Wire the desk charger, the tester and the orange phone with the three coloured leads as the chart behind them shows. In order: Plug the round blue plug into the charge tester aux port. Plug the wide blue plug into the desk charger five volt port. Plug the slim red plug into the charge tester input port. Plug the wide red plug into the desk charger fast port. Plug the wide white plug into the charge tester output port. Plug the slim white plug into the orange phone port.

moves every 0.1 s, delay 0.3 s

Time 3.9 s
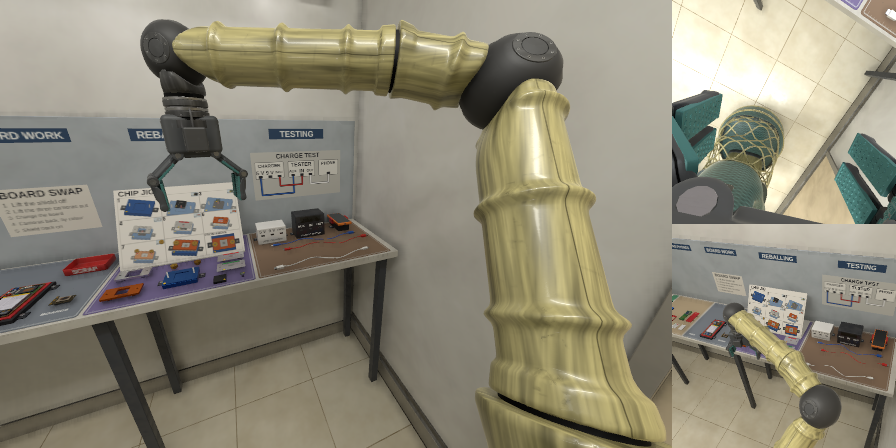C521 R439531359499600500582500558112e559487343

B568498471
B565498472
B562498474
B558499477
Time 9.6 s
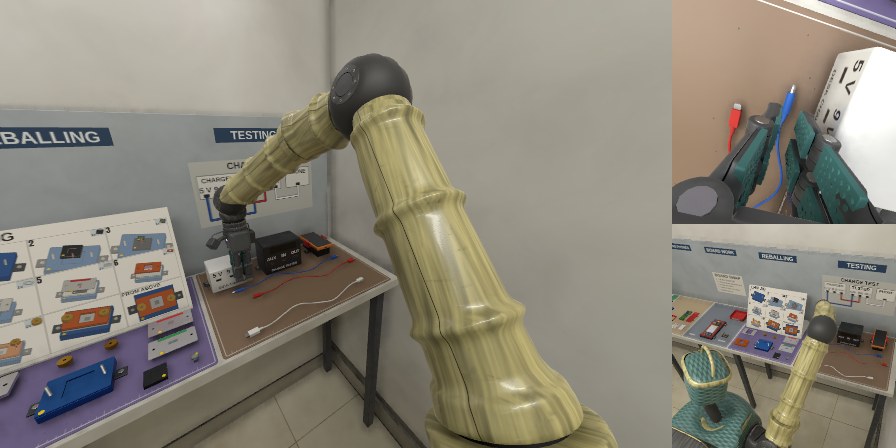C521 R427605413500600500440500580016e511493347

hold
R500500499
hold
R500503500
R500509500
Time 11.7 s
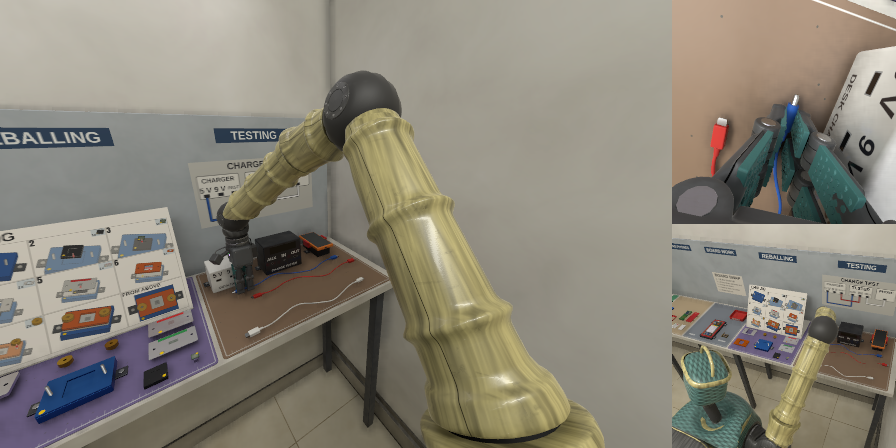C521 R427614413499600500440499580008e510496350

R507467494500520500500
R510472497500526499500
R514479502500529499500
R518487507500530500500
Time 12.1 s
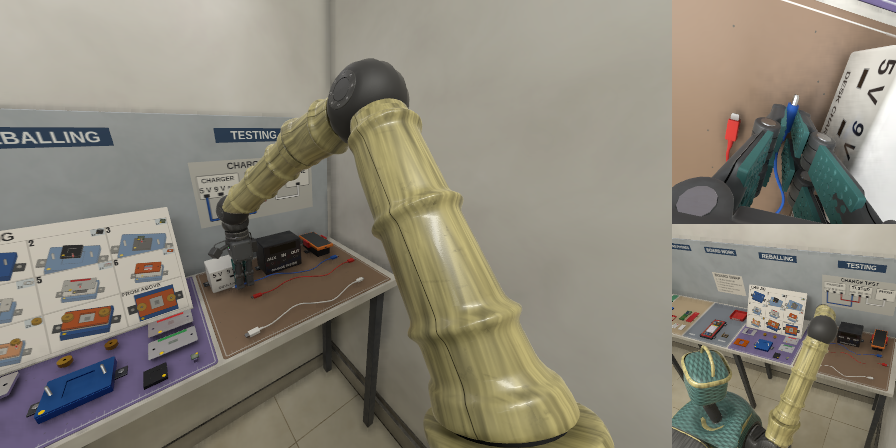C521 R429604411499600501453499588008e512490344

R520494509500530500500
R520498510500530500500
R520500510500530500500
R520501510500529500500
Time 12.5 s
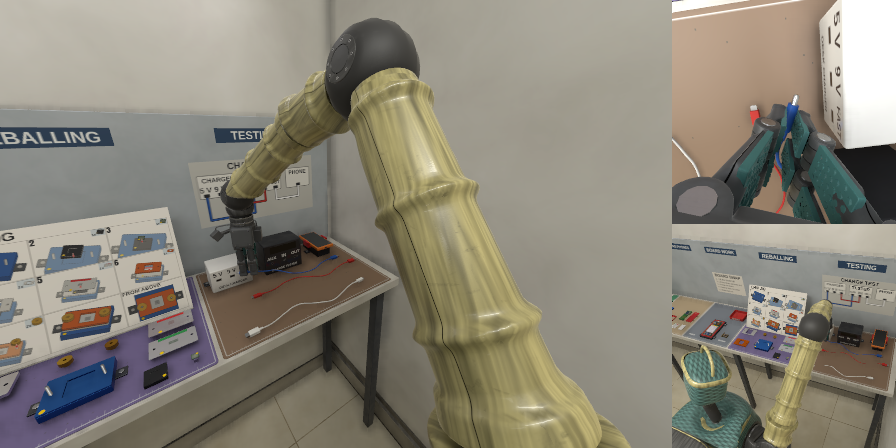C521 R435598412499600500490499599008e511484337

R520501511500529499500
R521501511500530499500
R521501512500530500500
R518506514500529500500
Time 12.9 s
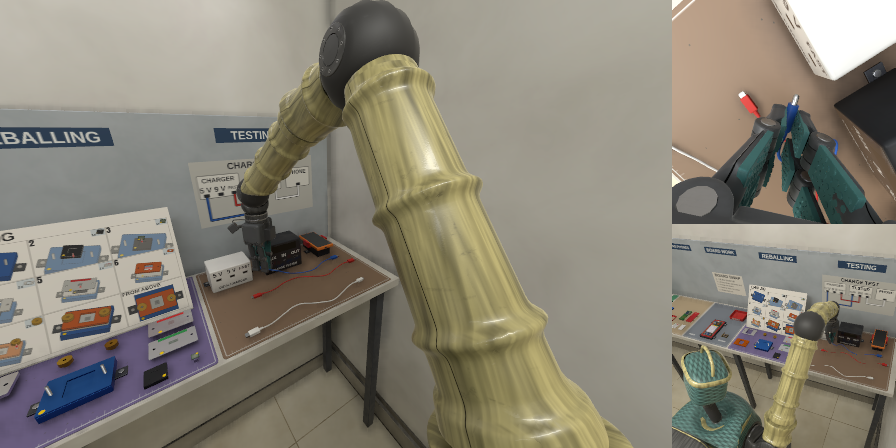C521 R445598418499600500539500592008e508483333

R514512515500526500500
R505516512501518499500
R499514507501510500500
R497508503
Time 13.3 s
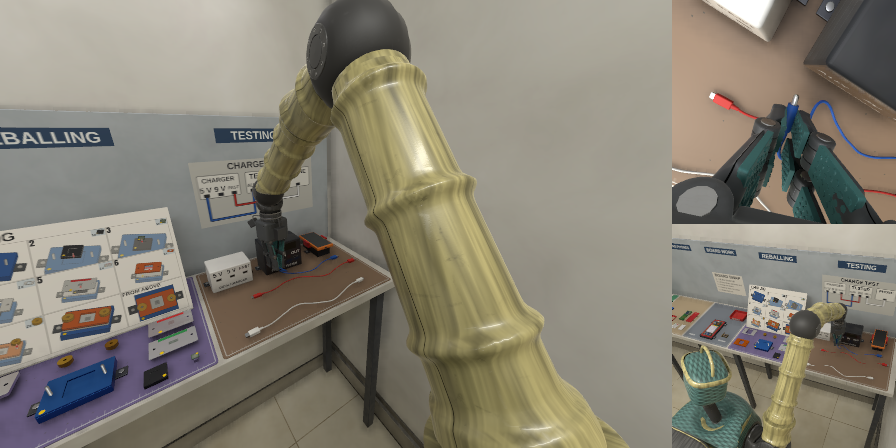C521 R453601424499600500574501567008e504484333

R499502501500501500500
R500500500
hold
R499500500
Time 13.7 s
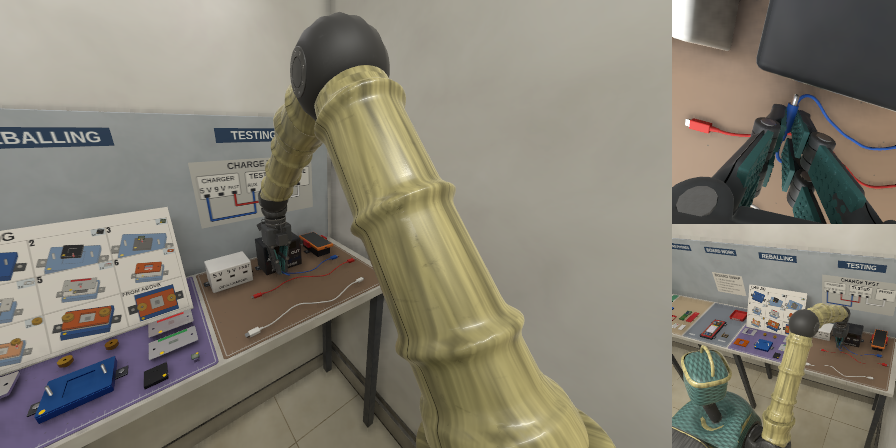C521 R452605426499600501580500560008e501486334

R497501501
R495501501
R495501501
R495500502
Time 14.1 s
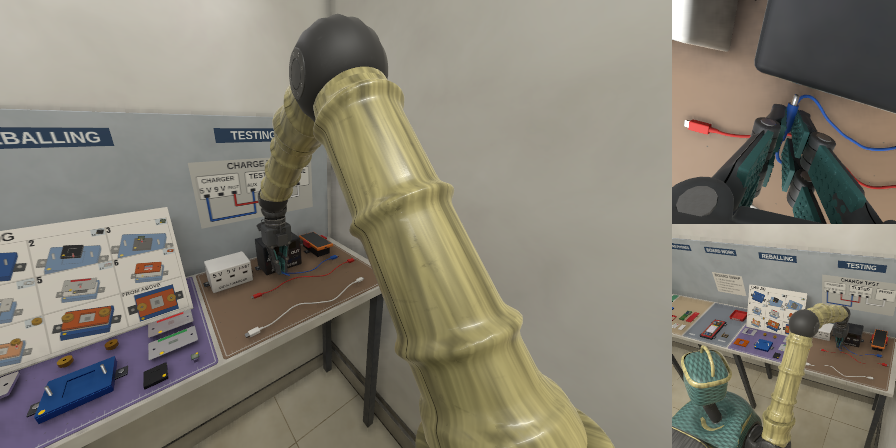C521 R452605426500600500580500560008e501486334

R496500503
R497500503
R497499504
R497499505
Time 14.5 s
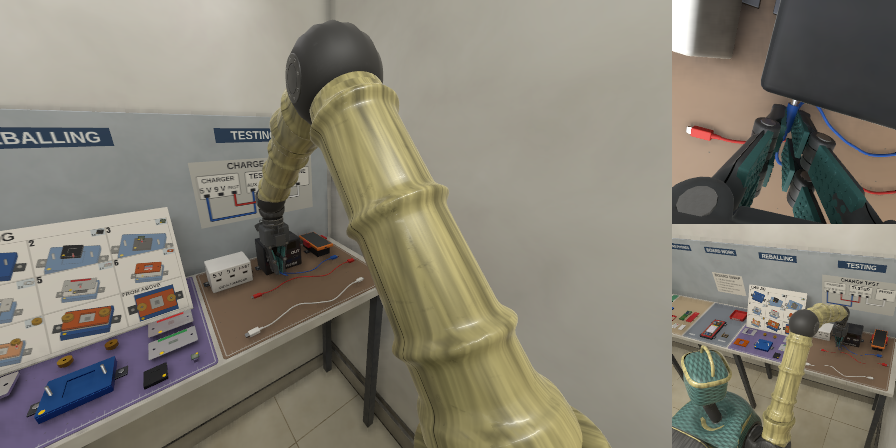C521 R450605427500600500580500560008e499488335

R496500506
R495500506
R494500507
R494500508
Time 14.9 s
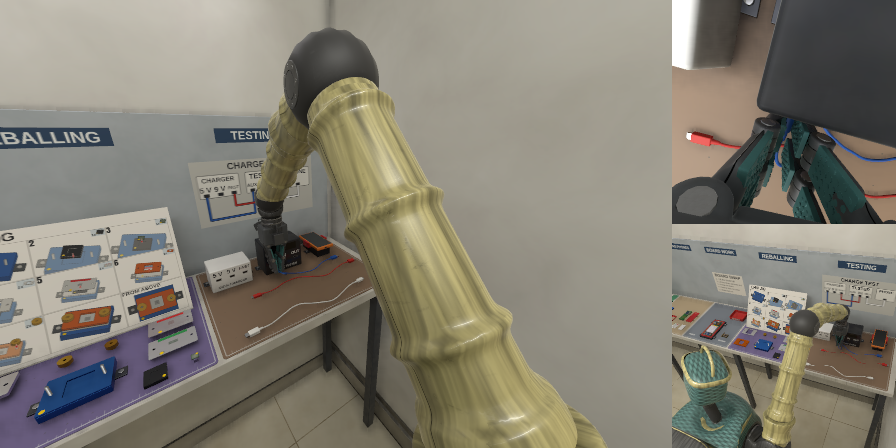C521 R449605429500600500580500560008e498489337

R495500505
hold
hold
R498500501
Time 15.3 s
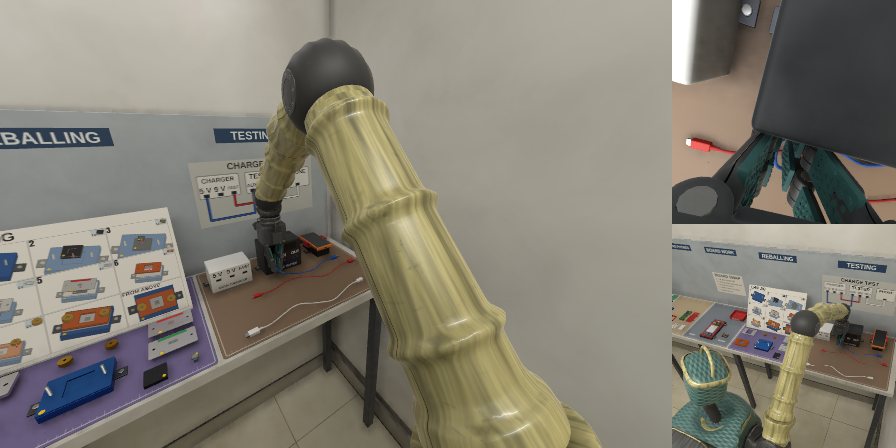C521 R447605430500600499580500560008e497491338

R500500498
R501500498
hold
hold
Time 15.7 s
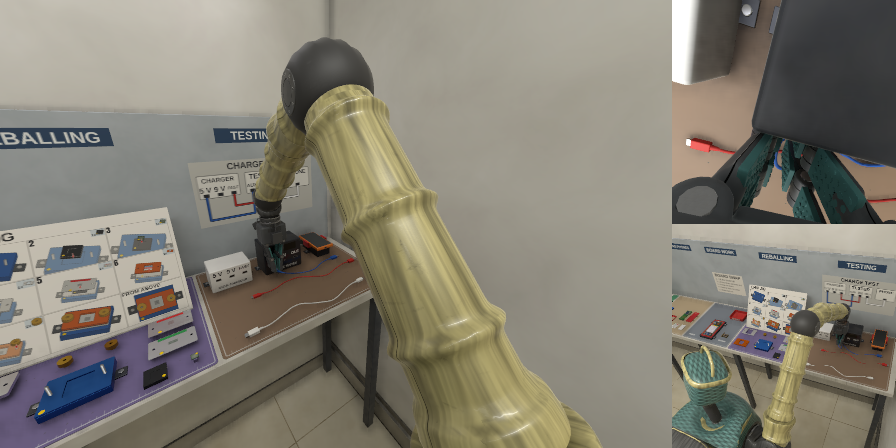C521 R448605430500600500580500559008e498490337

R501500498500500500510
R501500498500500500509
hold
hold
R500494500
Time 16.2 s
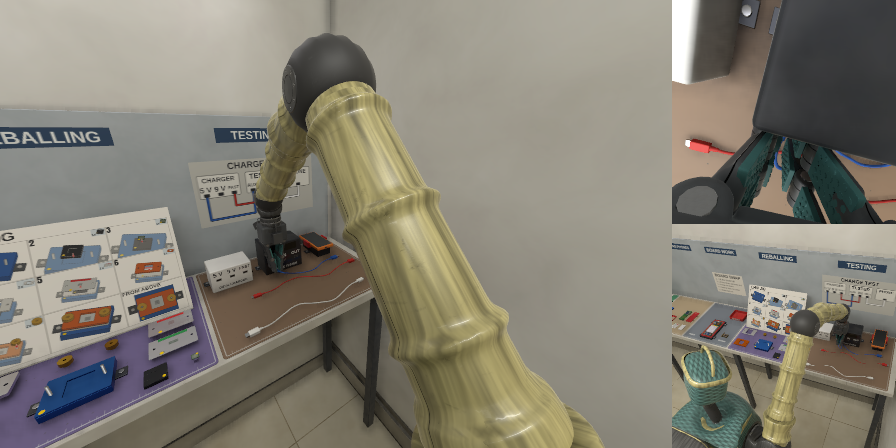C521 R448605430500600501580500559018e498489337

R501483499
R511478498499504500500
R528482497498513501500
R539489498497522501500
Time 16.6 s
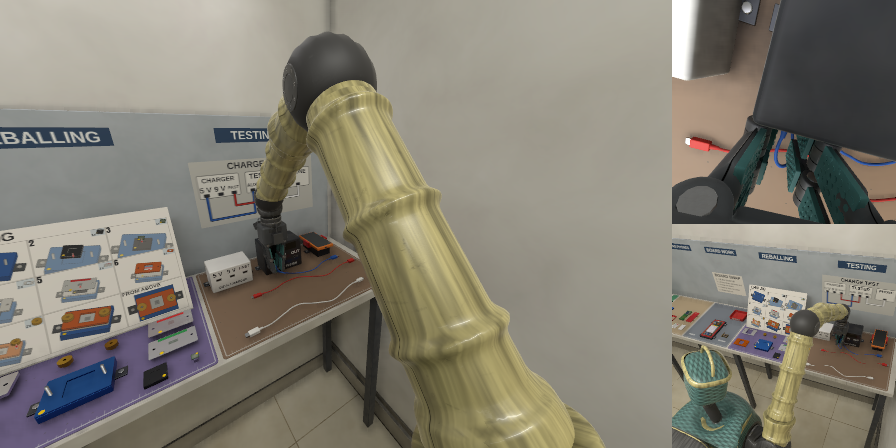C521 R449602429500600501580500559017e499488335

R542495500497527501500
R539498505497529502500
R536500509496530502500
R534500515497530502500
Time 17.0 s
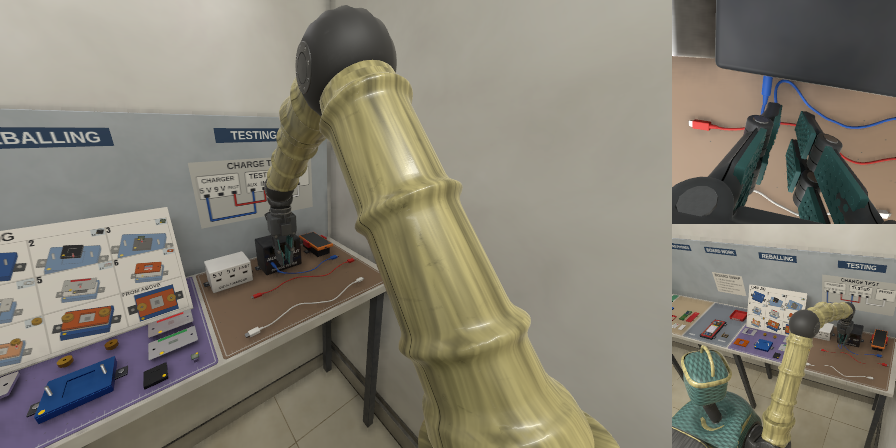C521 R463597429498600498594503534017e505483332

R529500519497530502500
R527500522498530503500
R526501525498531503500
R523501528499530503500
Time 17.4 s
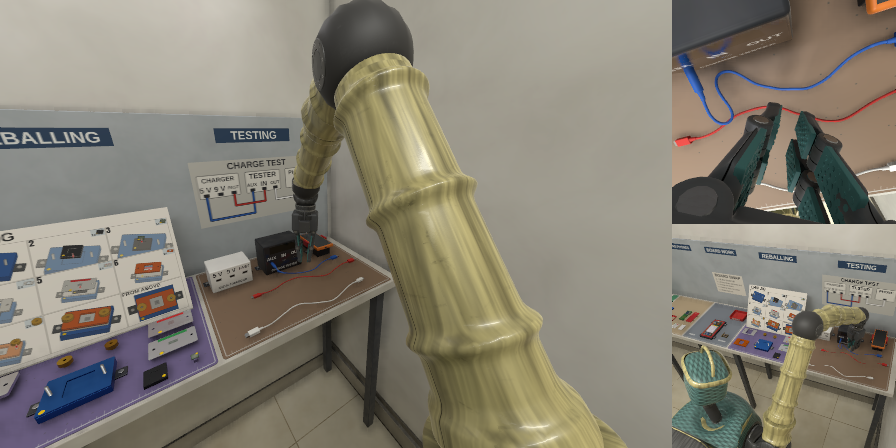C521 R478597435492600495599507490017e509484335

R518500532499530503500
R514505534500529503500
R511513534500527503500
R506519526501521503500
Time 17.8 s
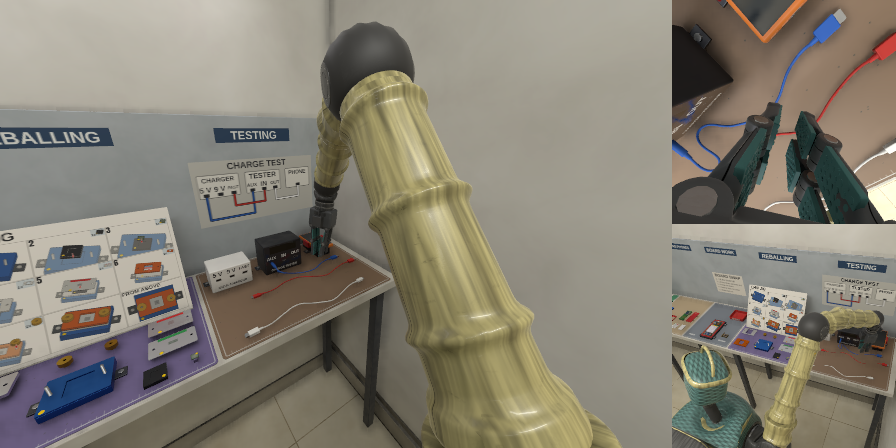C521 R487597445486599497587511452017e510488341

R500520513501513502500e492513510
R497514503501506501500e492507504
R497506499
hold
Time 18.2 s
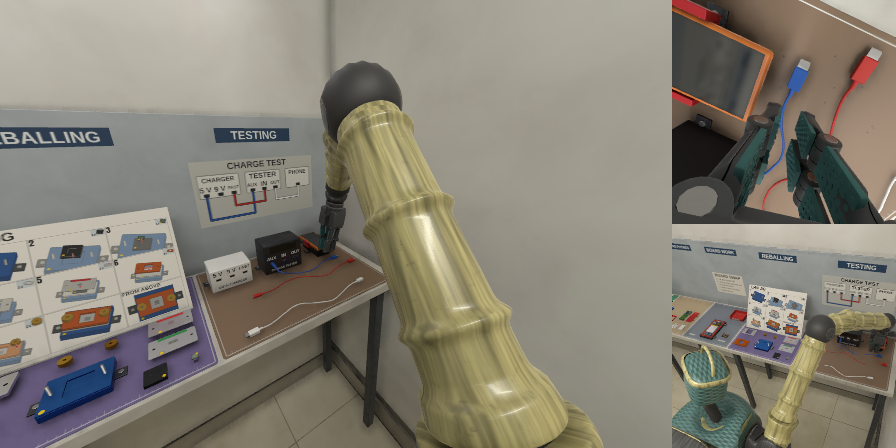C521 R491603458481598502564514424017e508496348

hold
hold
hold
R499499499
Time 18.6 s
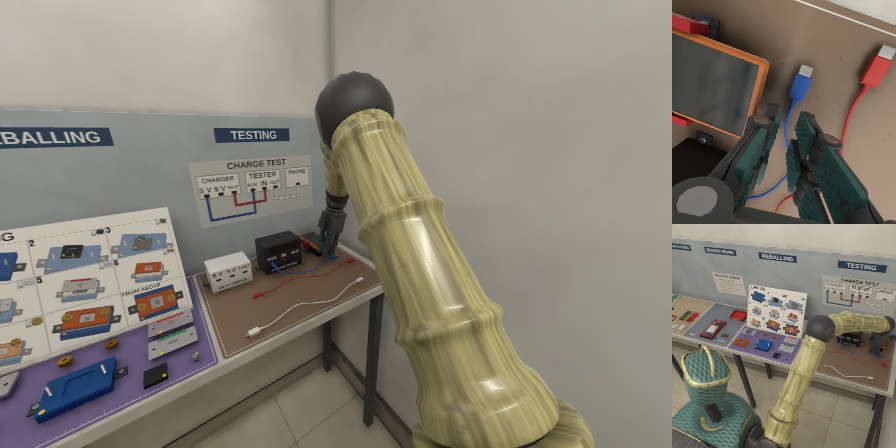C521 R490606458480598503561515422017e507496349

hold
hold
hold
R499506500497502497495
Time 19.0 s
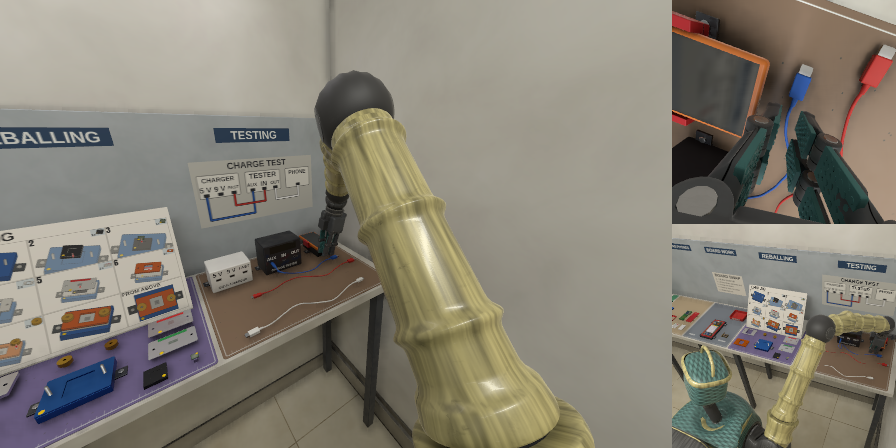C521 R490606458481598503561515422017e507496349

R498512500495503495500
R496515500496502497500
R498512499498501499500
R500510499
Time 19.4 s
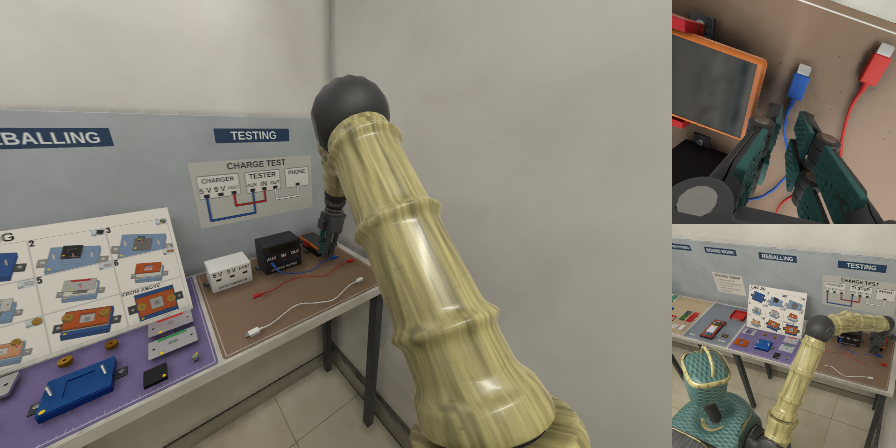C521 R489608458484599500560509421012e503499350

R498510499
R498507499
hold
hold
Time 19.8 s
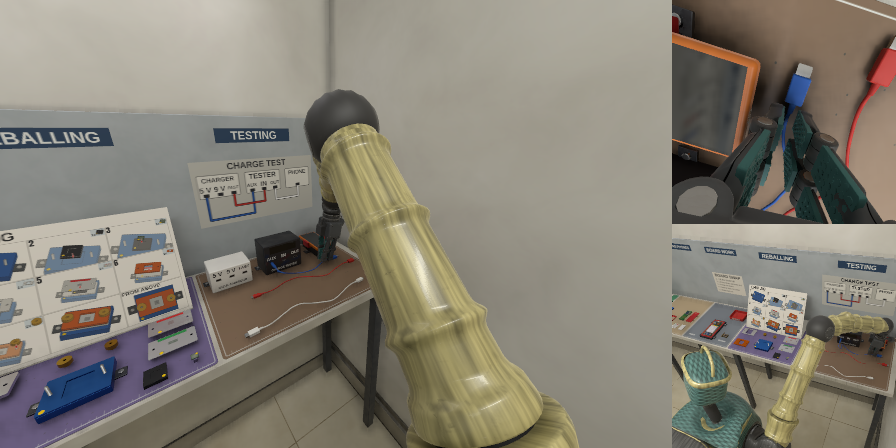C521 R489614458485599498559507420012e502502352

R500493500
R502485500
R503480500
R503482499500499500500
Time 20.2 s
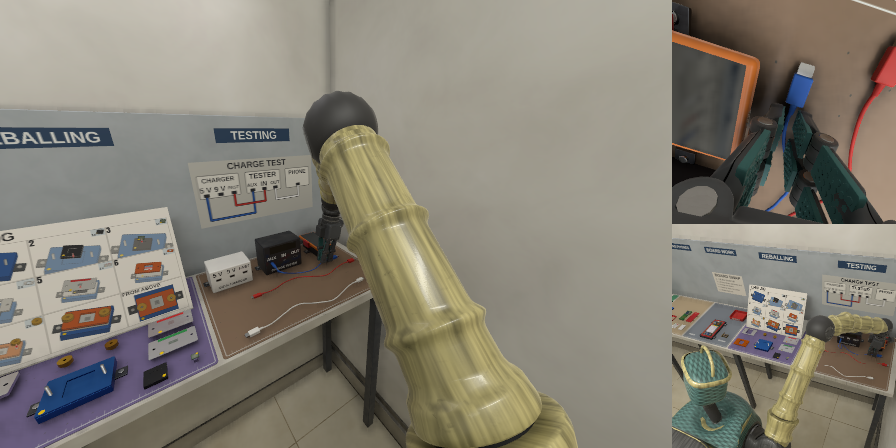C521 R488613458485599498559507420012e502501352

R502490500
R501496500
hold
hold
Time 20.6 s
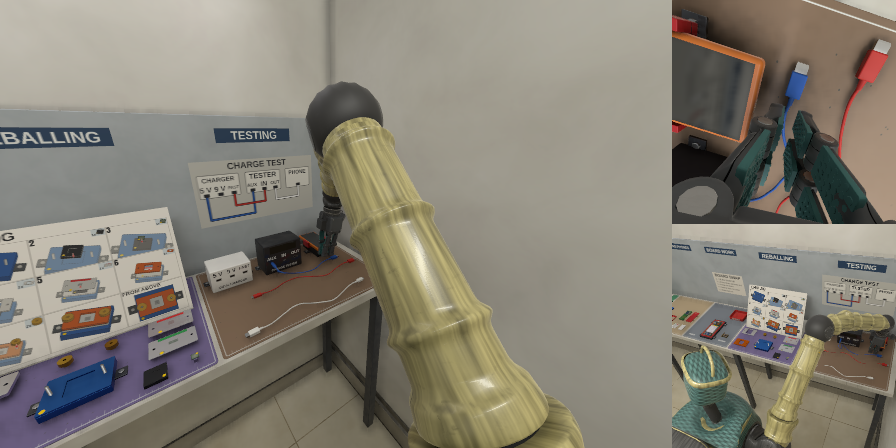C521 R490606458485599498560507420012e503499350

R498506500
R497512500
R497514500
R498512500
R498511499
